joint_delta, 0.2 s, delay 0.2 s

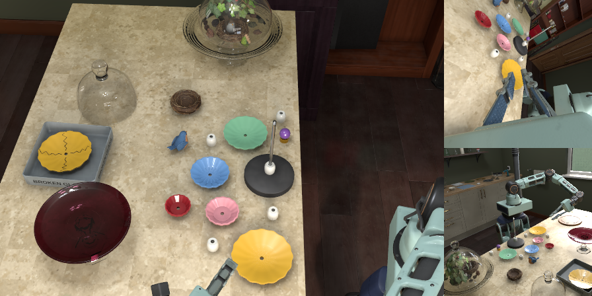R joints -75 77 -62 83 9 88 45, 426 113 123, -18 -89 -43, -38 -34 86, 20. Torso joints 441. Base. Camera 304 624 1143, 16 -62 -77, -97 -24 0

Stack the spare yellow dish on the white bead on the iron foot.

R563533569428506560438500
